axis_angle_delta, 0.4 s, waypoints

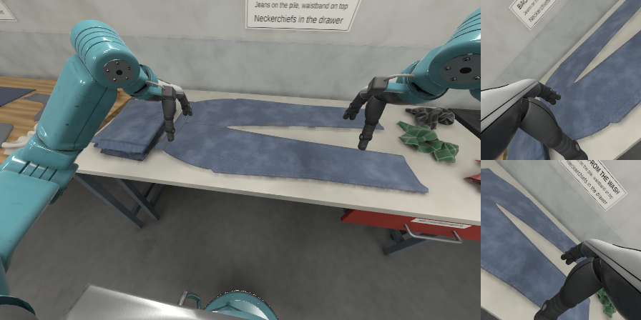R 528 -204 1082, 0 0 -100, 100 0 0, 96, tips 15 -12 123, 21 106 124, 4 106 125. L 510 248 1054, 0 0 -100, -100 0 0, 96, tips 15 12 123, 21 -106 124, 4 -106 125. Base. Head 10 48. Camera 157 14 1331, 66 12 -74, 18 -98 0

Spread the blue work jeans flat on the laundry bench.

right position: 0.0 0.0 -0.1; rotation: 0.21 -0.97 -0.14 0.1
left position: 0.0 0.0 -0.1
base: 1.3 -0.4 0.2
head: 0.1 -0.1
